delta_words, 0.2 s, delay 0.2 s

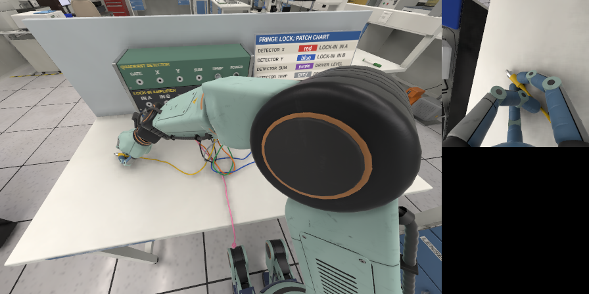R -342 401 319, -76 64 9, 64 77 -7, 20, tips 0 29 108, 11 5 145, -11 4 145. Base. Head -9 49. Camera 1276, 0 75 66, 100 0 0

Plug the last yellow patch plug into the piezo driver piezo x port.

R right 1 up 17 near 1 tipaway 0 close 15t500500500i486499493m514499493 B500500500 E499500
